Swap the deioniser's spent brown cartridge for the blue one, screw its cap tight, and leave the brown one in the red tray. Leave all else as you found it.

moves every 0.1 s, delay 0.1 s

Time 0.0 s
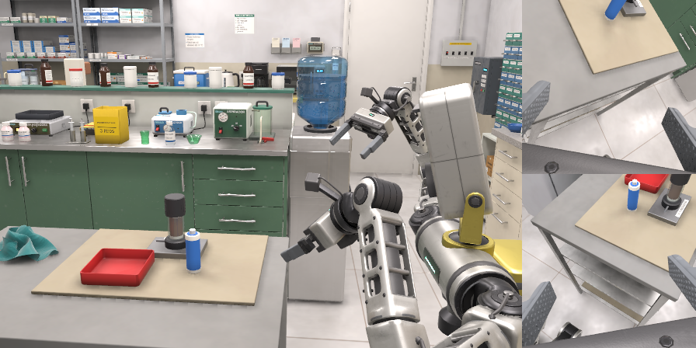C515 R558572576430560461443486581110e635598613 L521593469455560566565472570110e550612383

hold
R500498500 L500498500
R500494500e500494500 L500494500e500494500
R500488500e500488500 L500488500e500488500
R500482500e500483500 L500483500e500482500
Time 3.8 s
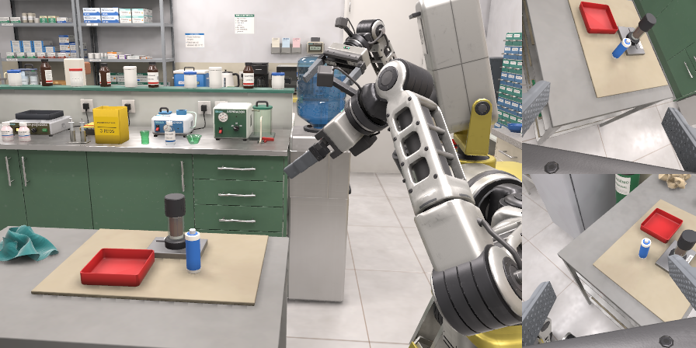C515 R533527561440560447427486567110e596553612 L519548448442560555549472583110e568567369

B521502575
B520502573
B518501567
B516501558
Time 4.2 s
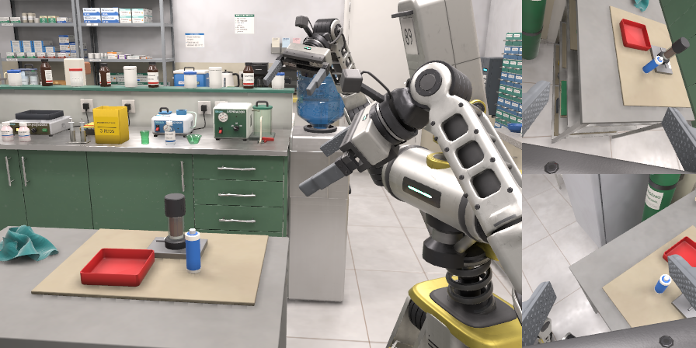C515 R510527539453560435414487549110e561553604 L522548426431560541530472591110e586567360

B513501547
B509500534
R501499501 B505500520
L500500502
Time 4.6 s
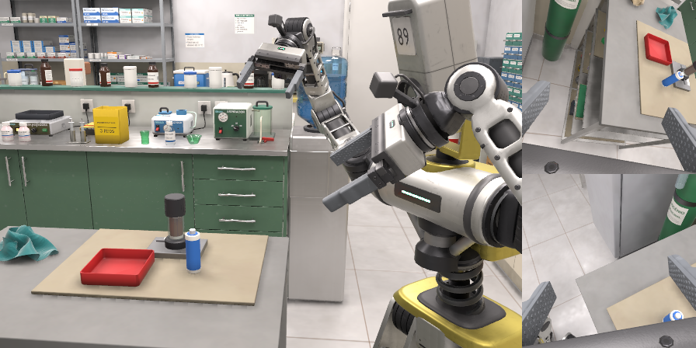C515 R500527524462560430408487538110e545553597 L525548414427560532518472594110e596567357

R501499502
hold
hold
hold
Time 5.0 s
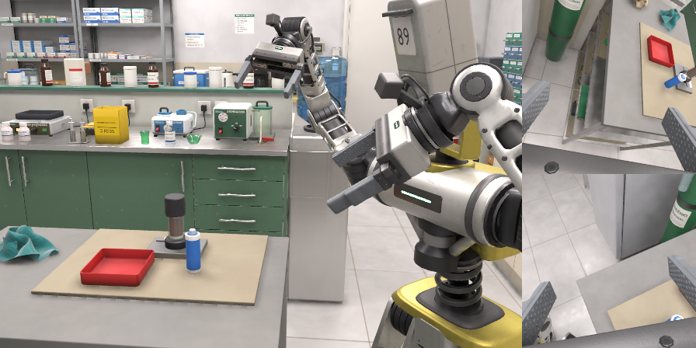C515 R500527525462560430408486538110e545553597 L525548414427560532518472594110e596567357

R491507507498506492500
R481515515496513483497
R471522523495522473500
R465526528494529467495
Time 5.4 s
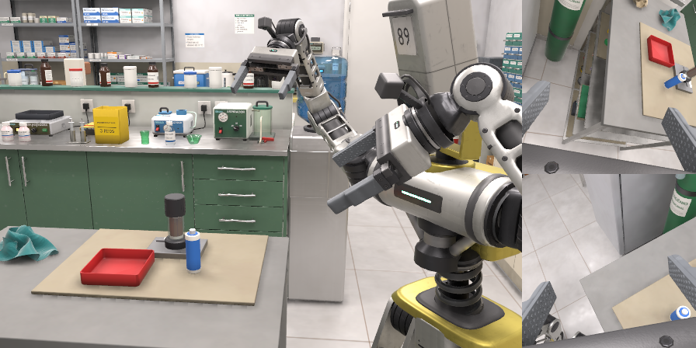C515 R494531529464564432413503549110e546553597 L525548414427560532518472594110e596567357

R464526529493534464500
R465525528494537464500
R467524527495540465500
R468523526495541466496
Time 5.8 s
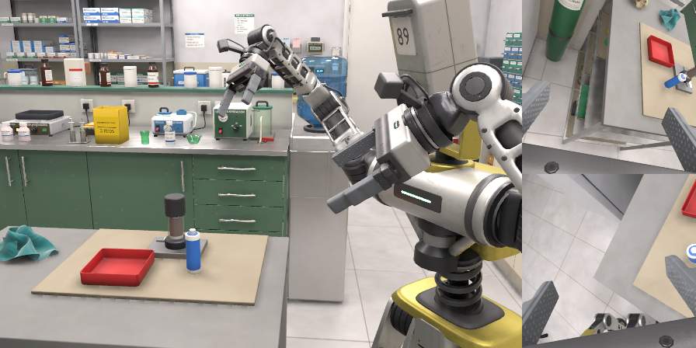C515 R479542541469576443461545580105e549543594 L525548414427560531518472594110e596567357

R469522526496542468500
R470523525497543469500
R472523524498544471500
R472523524499546473497
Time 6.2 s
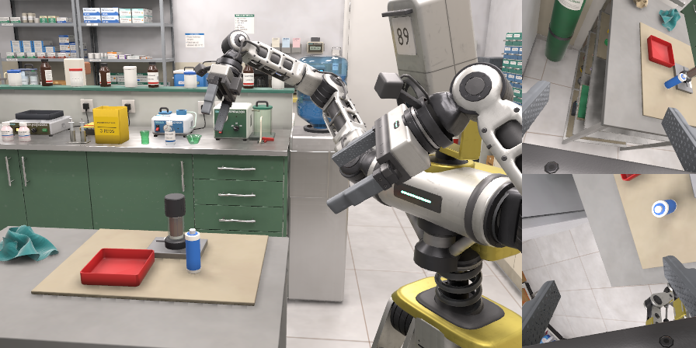C515 R466552551477586455537550578101e544531587 L525548414427560531518472594110e596567357

R472524524500547476500
R473525523501548477500
R474527522502548479500
R474529522503549480496
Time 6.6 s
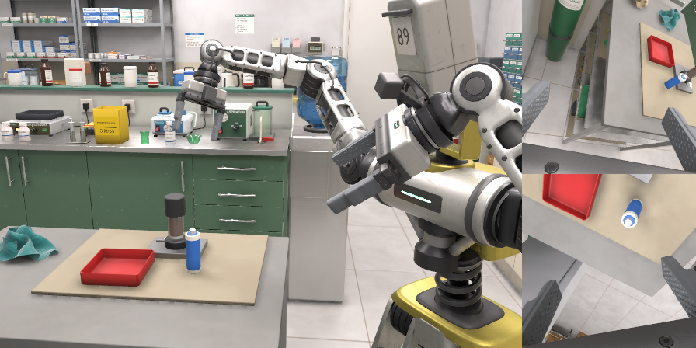C515 R455562561484594470591526531098e533523576 L525548414427560531518472594110e596567357

R475532522504550483500
R477536521505551484500
R480541519506551486500
R482545517508550489497
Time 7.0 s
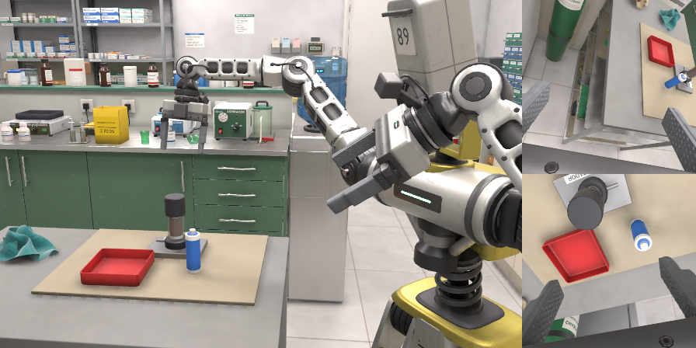C515 R444576570492599485592501461094e518524566 L526548414427560531518472594110e596567357

R487544513508544492500
R492540509506536494500
R496531505504526496500
R499522502503517498500
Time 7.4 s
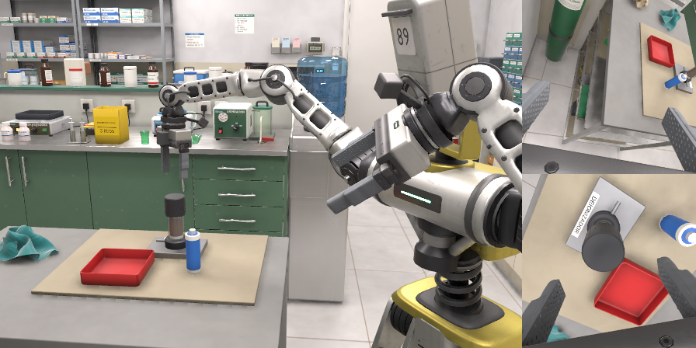C515 R439594575499600497554498416091e509529560 L525548414427560531518472594110e596567357

R500511500502509500500
R501503500501503500500
hold
hold
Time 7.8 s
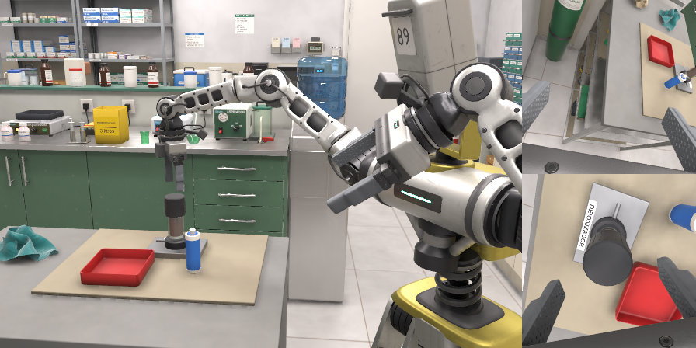C515 R439598576500600500543500410091e508529559 L525548414427560531518472594110e596567357

R499507500500503500497
R499515500500507500493
R499525500500511500500
R500530500500514500500
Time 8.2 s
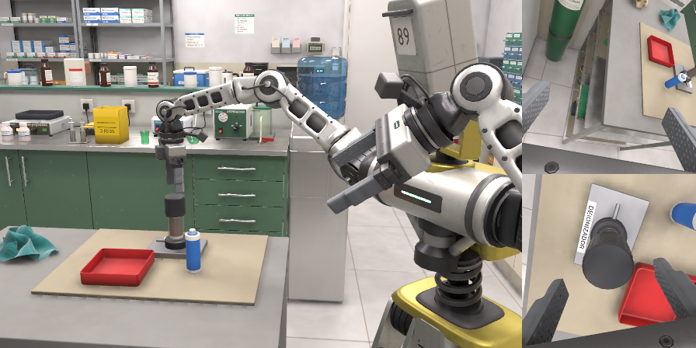C515 R439603576500600500537500407084e507531558 L525548414427560532518472594110e596567357

R501530500500514500500
R500526500500513500496
R500521500500510500500
R500515500500507500500
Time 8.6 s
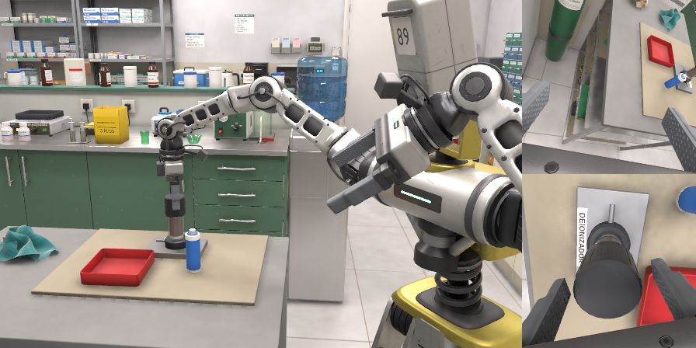C515 R439615576501600500518500402080e504534558 L525548414427560531518472594110e596567357

R500508500
hold
hold
hold
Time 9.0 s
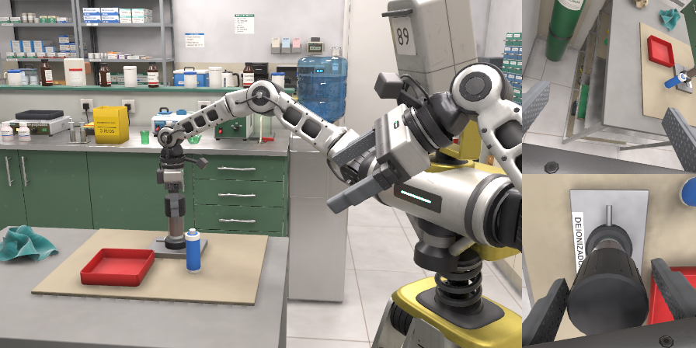C515 R439618576500600500514500401080e503535558 L525548414427560531518472594110e596567357

R500500500500500500460
R500500500500500500460
R500500500500500500460
R500500499500500500460
R500500499500500500490
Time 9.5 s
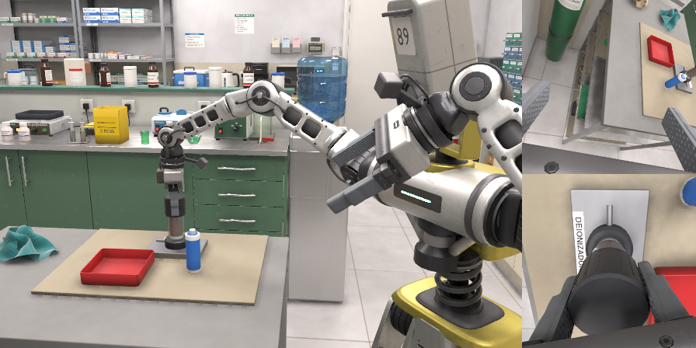C515 R439618576500600500514500401056e503535558 L525548414427560531518472594110e596567357

R500500499500500500490
R500499499500488500490
R500499499500466500500
R500499499500448500500
R500499499500442500500
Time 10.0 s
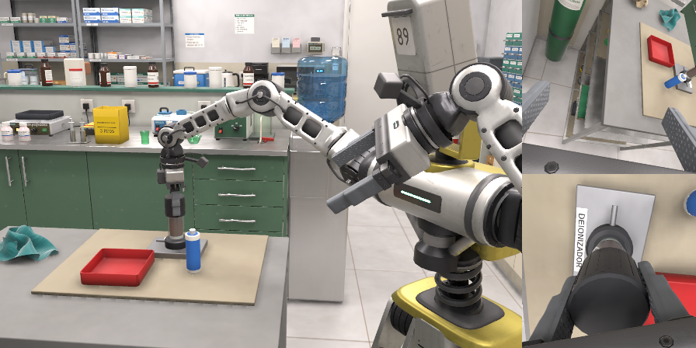C515 R439618576500600500543500410056e504536561 L525548414427560531518472594110e596567357

R500499499499442500500
R500499499499442500500
R500499499500443500500
R500499499500443500500
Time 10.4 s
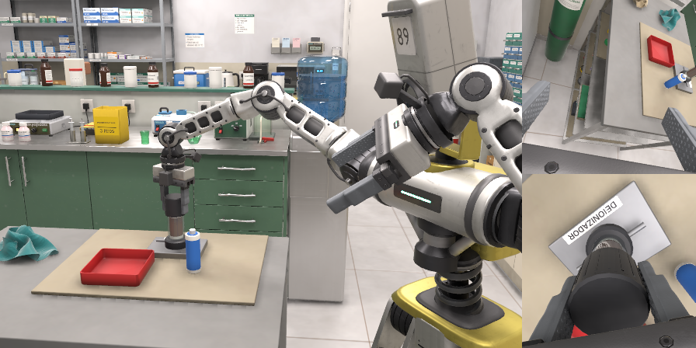C515 R439618576500600500596500473056e507538566 L525548414427560531518472594110e596567357

R500499499499443499500
R500499499500443499500
R500499499500443499500
R500499499500443499500
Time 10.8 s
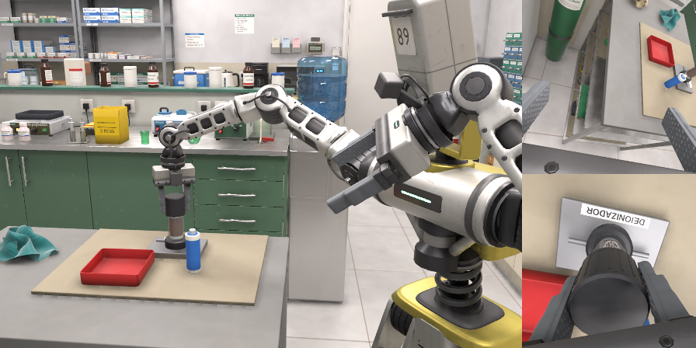C515 R439617576499600500585501552056e508542571 L525548414427560531518472594110e596567357

R500499499500443499500
R500499499500443499500
R500498499500443499500
R500498499501443499500
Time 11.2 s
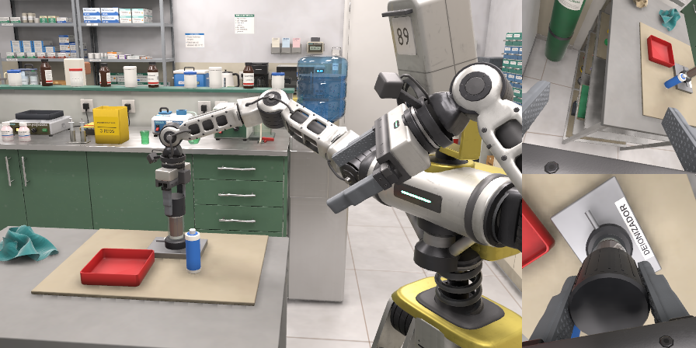C515 R439617576499600500518501598056e509545574 L525548414427560531518472594110e596567357

R500498499501443499500
R500498499501443499500
R500498500501443500500
R500498500501443500500
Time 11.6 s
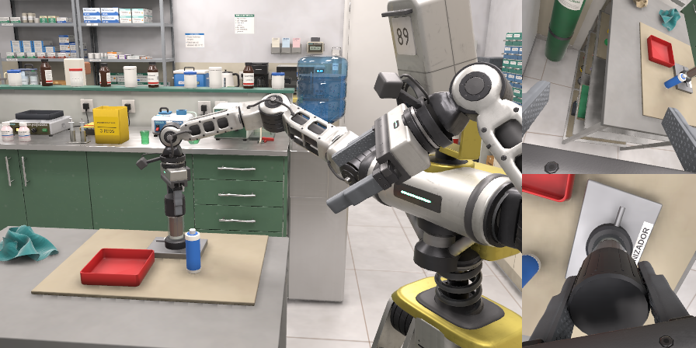C515 R439617576500600499440500580056e510548576 L525548414427560531518472594110e596567357

R500498500501443500500
R500498500501443500500
R500498500501443500500
R500498500501443500500
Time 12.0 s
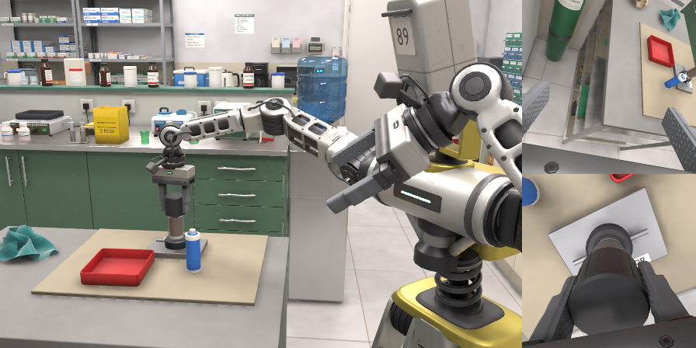C515 R439617576500600499400500509056e510551578 L525548414427560531518472594110e596567357

R500498500501443500500
R499498500501443500500
R499498500501443500500
R499498500501443501500
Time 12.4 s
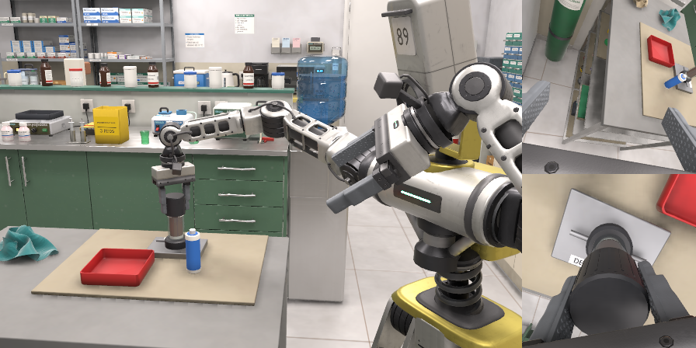C515 R439617576501600499426500433056e510552578 L525548414427560531518472594110e596567357

R499498500500456501500
R499498500500478500500
hold
R499498499500499501500
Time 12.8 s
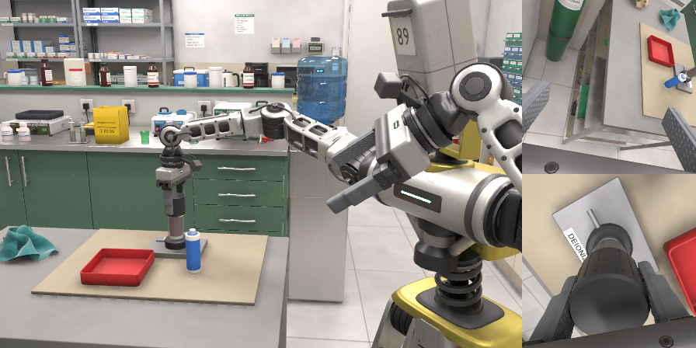C515 R439617576501600500468500405056e510553578 L525548414427560531518472594110e596567357

hold
hold
hold
R500500500500500500500
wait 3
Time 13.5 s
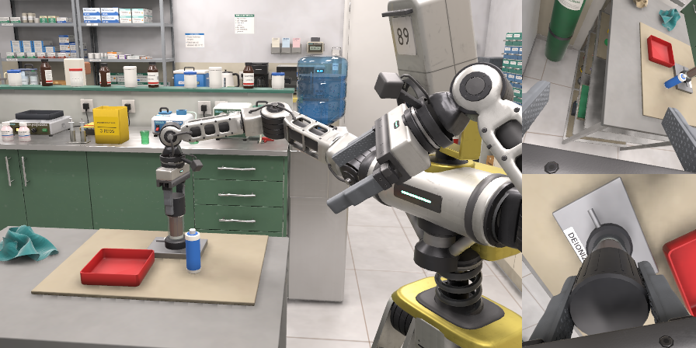C515 R439617576501600500469500405056e510553579 L525548414427560531518472594110e596567357

R500499500500522501513
R499499500501545501500
R499499500501554500500
R500500500500554500500
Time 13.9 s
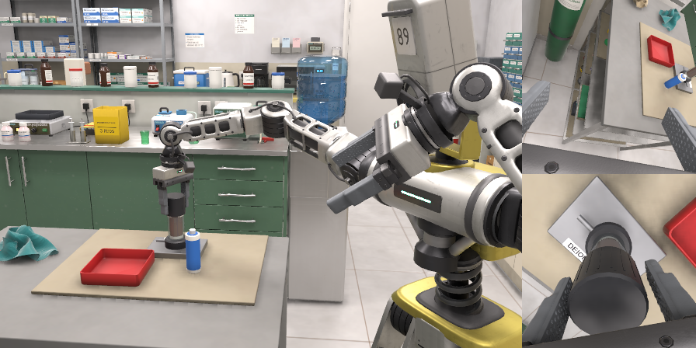C515 R439617576500600500426500432069e510551578 L525548414427560531518472594110e596567357

R500501500500554500500
R500500500500554501500
R500500500500555500500
R500500500500555500500
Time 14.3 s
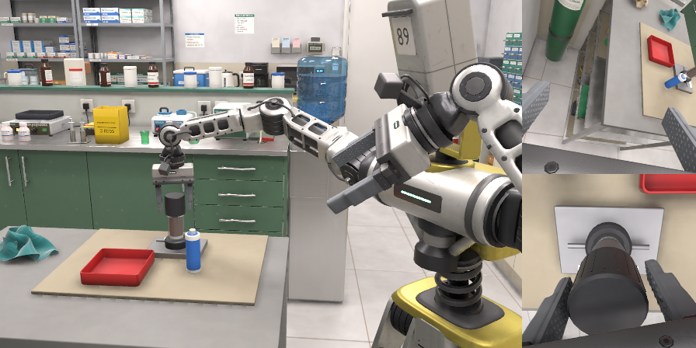C515 R439617576500600500400500505069e510549576 L525548414427560531518472594110e596567357

R500501500500554500500
R500501500500554501500
R500500500500554501500
R500499500500554500500
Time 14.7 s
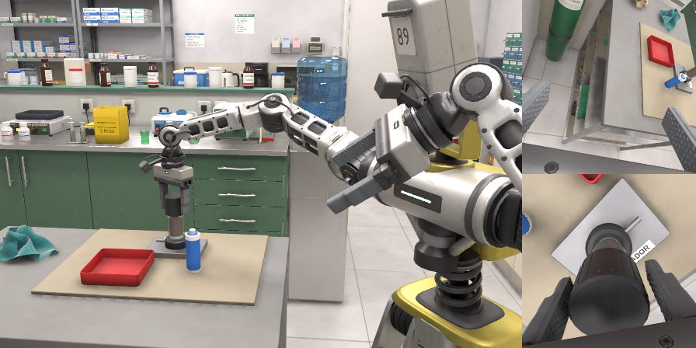C515 R439617576500600500433500575069e509546575 L525548414427560531518472594110e596567357

R500499500500554500500e499496497
R500500500500554500500
R501501500500554500500
R500500500500554500500
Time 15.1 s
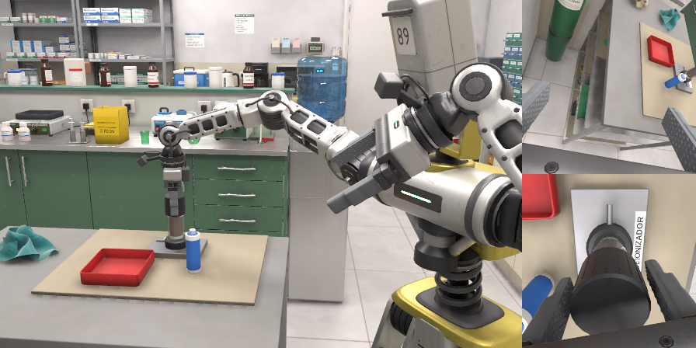C515 R439617576500600500506500600069e509544573 L525548414427560531518472594110e596567357

R500500500500554500500
R500500500500555500500
R500500500501555500500
R500500500501554500500
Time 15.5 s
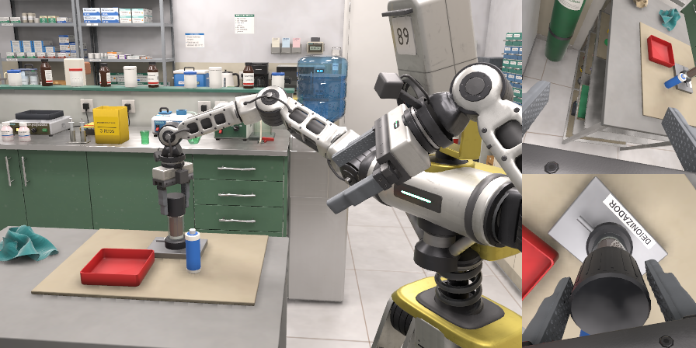C515 R439617576500600500576500565069e508541570 L525548414427560531518472594110e596567357

R500500500500554500500
R500500500500554500500
R500500500500554500500
R500499500500551500460
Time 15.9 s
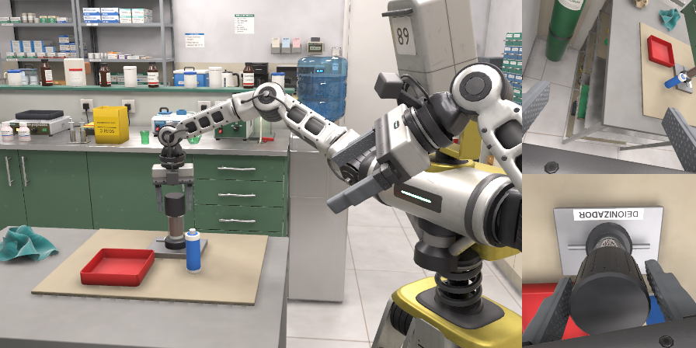C515 R439617576500600500600500492069e506538565 L525548414427560531518472594110e596567357

R500500500500536500460
R500500500500515500460
R500500500500484500490
R500500500500458500490
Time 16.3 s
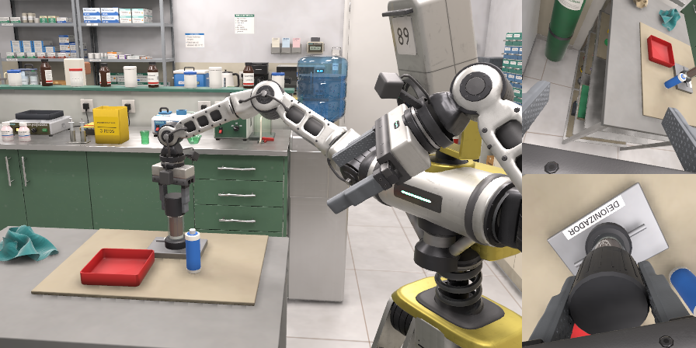C515 R439617576500600500595500470056e506537564 L525548414427560531518472594110e596567357

R500500500500445500490
R500499500500443500500
R500499500500443500500
R499499500500443500500
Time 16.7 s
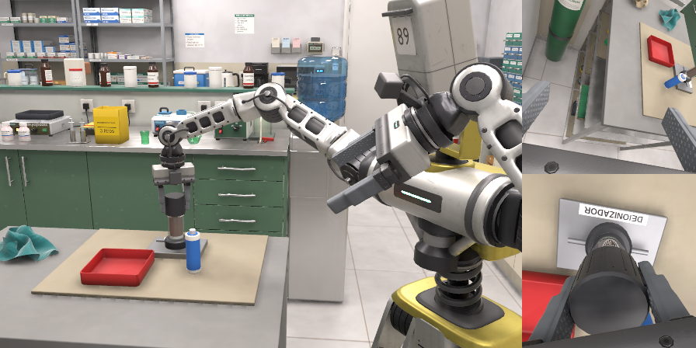C515 R439617576500600500587500549056e508540569 L525548414427560532518472594110e596567357

R499499500500443500500
R499499500500443500500
R499499500500442500500
R499499500500442500500
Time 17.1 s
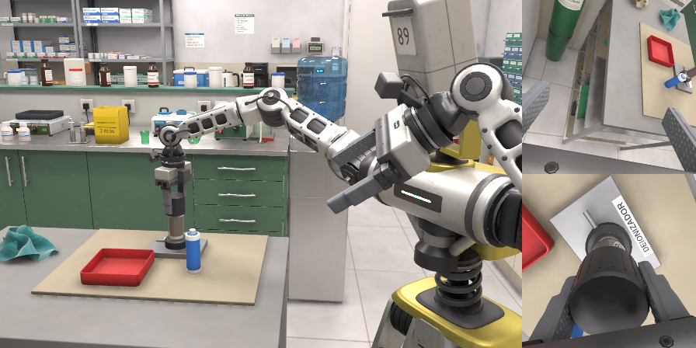C515 R439617576500600500522500598056e509544573 L526548414427560532518472594110e596567357

R499498500500443500500
R499498499500443500500
R499498499500443500500
R499498499500443499500
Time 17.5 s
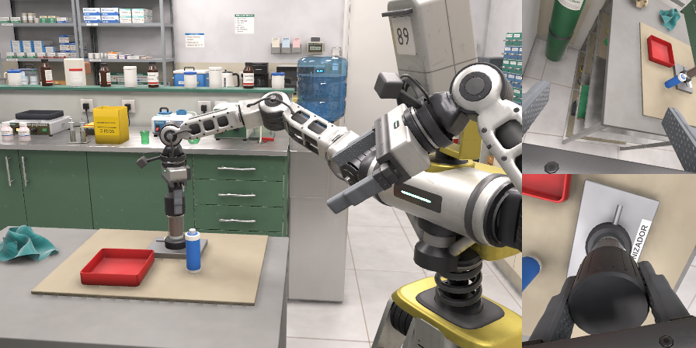C515 R439617576500600500443500582056e510547575 L525548414427560531518472594110e596567357

R499498499500443499500
R499498499500443500500
R499498499500443500500
R499498499501442499500
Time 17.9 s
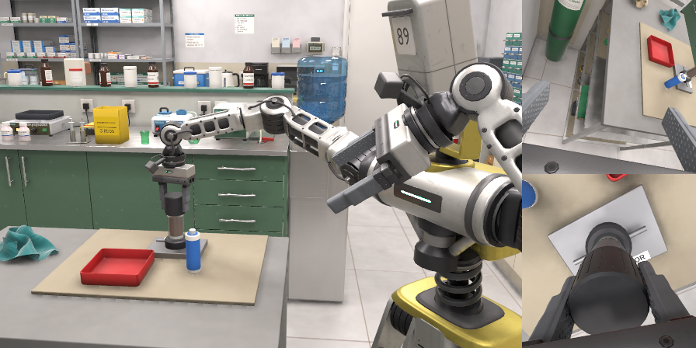C515 R439617576500600500401500513056e510549577 L525548414427560531518472594110e596567357

R499498499501442500500
R500498499501443500500
R500498499501443500500
R500498499501443500500
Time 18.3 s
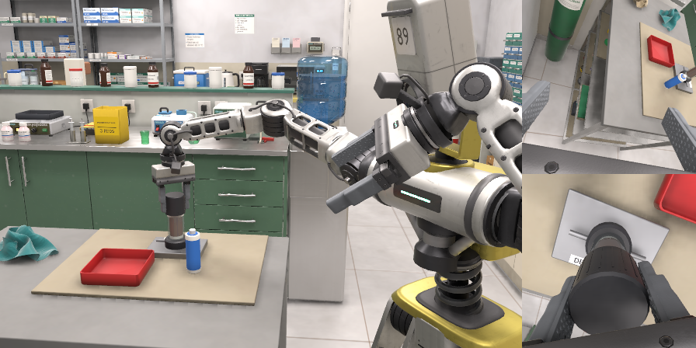C515 R439616576500600499424499435056e511551578 L525548414427560531518472594110e596567357

R500498499501443500500
R500498499501446500500
R500498499501465500500
hold
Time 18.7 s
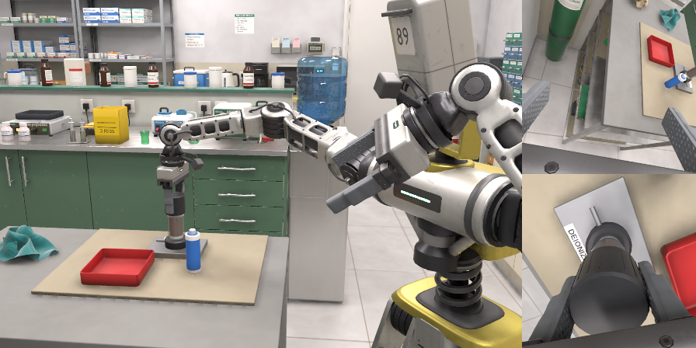C515 R439616576500600499484499401056e511553579 L525548414427560531518472594110e596567357

hold
hold
R500499500500500500500
hold
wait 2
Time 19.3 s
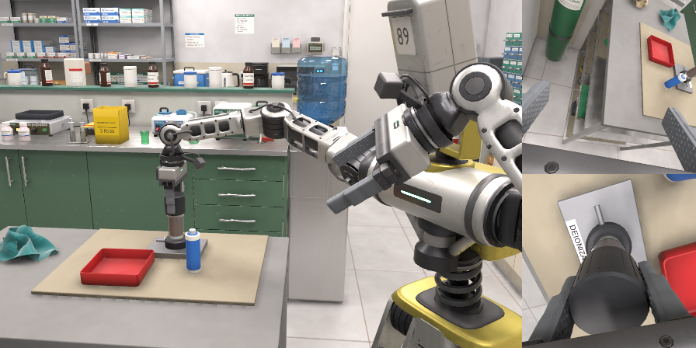C515 R439616576500600499486499401056e511553579 L525548414427560531518472594110e596567357

R500500500
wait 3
R500499500501523500513
R500498500501546500500
R500499500500556500500
R500500500500556500500
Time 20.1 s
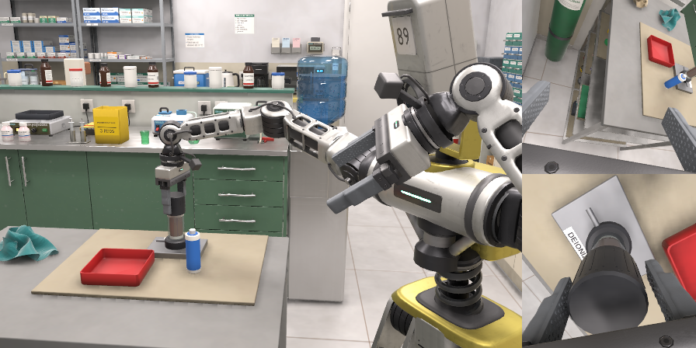C515 R439616576500600500447500415069e510551578 L525548414427560531518472594110e596567357

R500501500500556500500
R500500500500556500500
R501501500500557500500
R500500500500557500500
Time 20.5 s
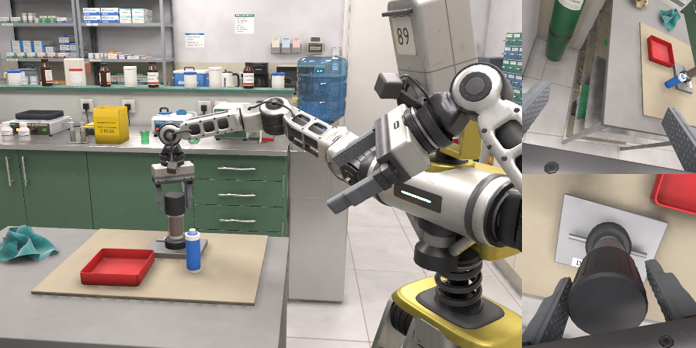C515 R439616576500600500402500481069e510549576 L525548414427560531518472594110e596567357

R500501500500556501500
R500501500500556501500
R500500500500556500500
R500500500500556500500
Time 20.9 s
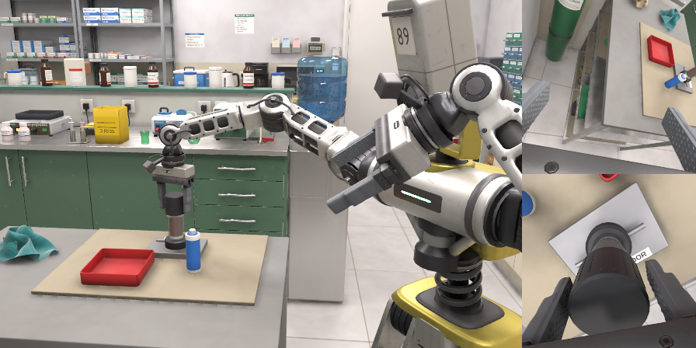C515 R439616576500600500420500559069e510546575 L525548414427560531518472594110e596567357

R500500500500556500500
R500500500500556500500
R500500500500557500500
R500500500500557500500
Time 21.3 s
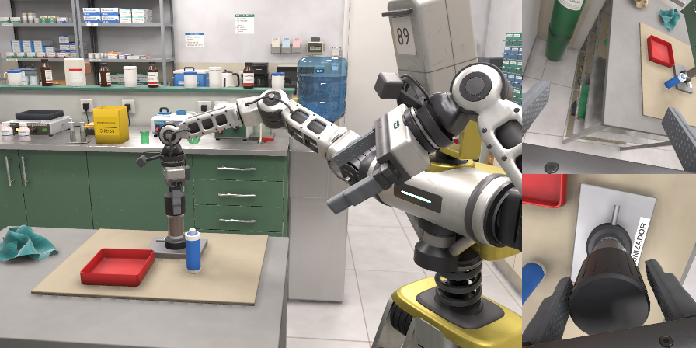C515 R439616576500600500489500599069e509543572 L525548414427560531518472594110e596567357

R500500500500556500500
R500500500500556500500
R500500500500556500500e498495494
R501500500500556500500
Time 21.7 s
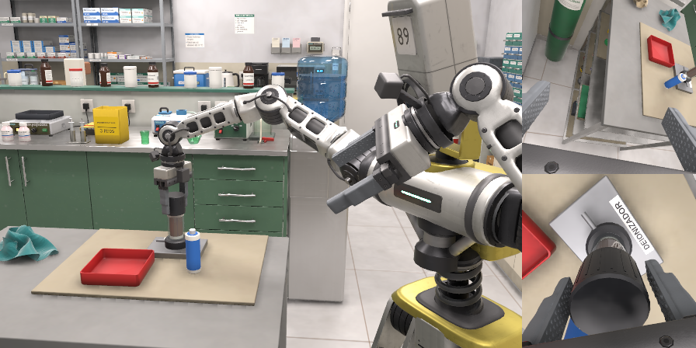C515 R439616576500600500565500576069e507540569 L525548414427560531518472594110e596567357

R500500500501556500500
R500500500501553500460
R500500500500538500460
R500500500500516500460
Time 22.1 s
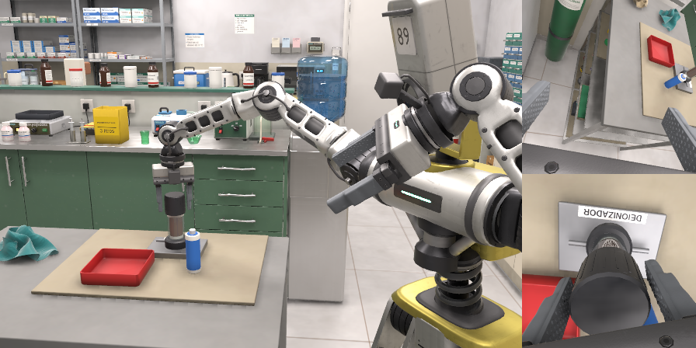C515 R439616576500600500600500508056e506538565 L525548414427560531518472594110e596567357

R500500500500484500490
R500499500499458500490
R500499500500445500490
R500499500500443500500
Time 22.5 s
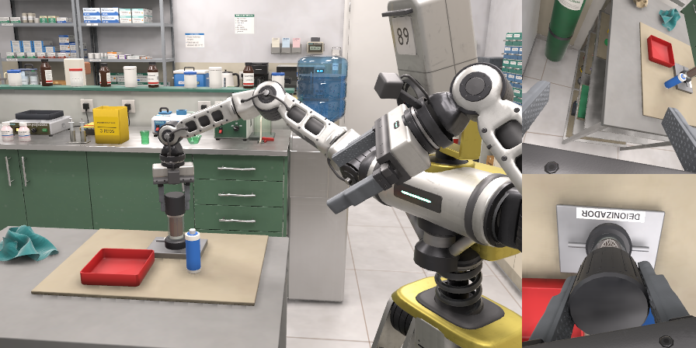C515 R439616576500600500592500539056e507539568 L525548414427560532518472594110e596567357

R500499499499443500500
R500499500500443499500
R500499500500442499500
R500498500500442499500
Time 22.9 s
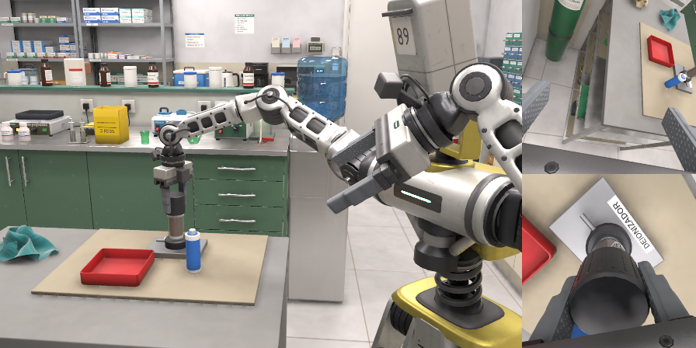C515 R439616576499600500533500594056e509542572 L525548414427560532518472594110e596567357

R500498500500443499500
R500498500500443499500
R500498500500443499500
R500498500500443499500
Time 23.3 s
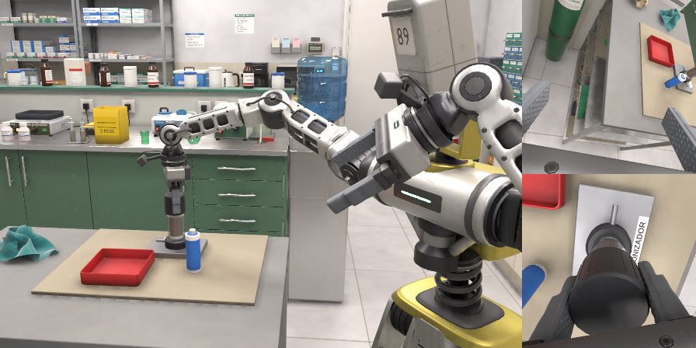C515 R439616576499600500452500588056e510546575 L525548414427560531518472594110e596567357

R500498500501443499500
R500498500501443499500
R500498500501443499500
R500497500501443499500
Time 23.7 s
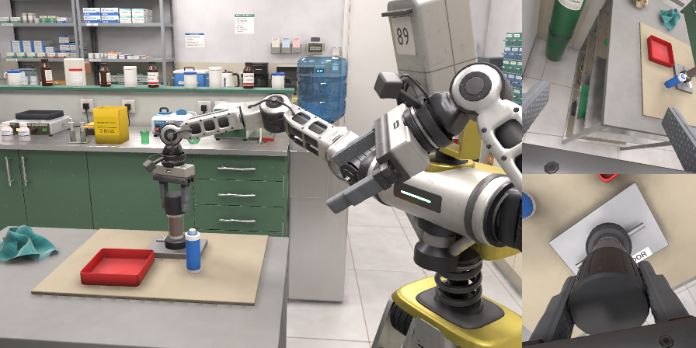C515 R439616576500600499403500524056e510549577 L525548414427560531518472594110e596567357

R500497500501443500500
R500497500501442500500
R499497500501442500500
R499497500501443500500
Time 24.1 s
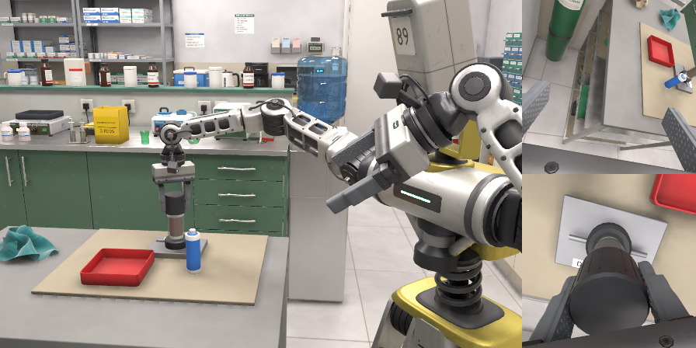C515 R439616576500600499417499444056e511551578 L525548414427560531518472594110e596567357

R499497500501443500500
R499497500501447500500
R499497500501466500500
R499498500501487500500
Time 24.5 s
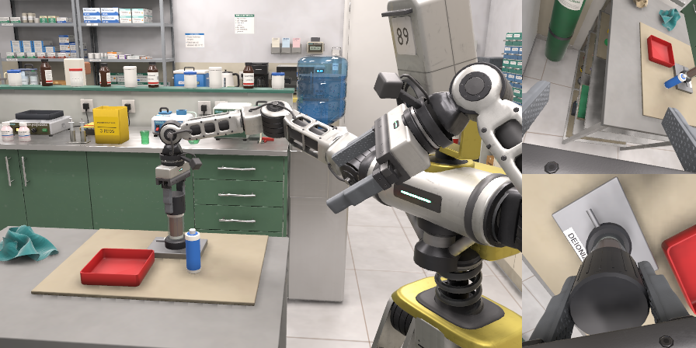C515 R439616576500600499480499402056e511552578 L525548414427560531518472594110e596567357

hold
R499498500501500501500
hold
hold
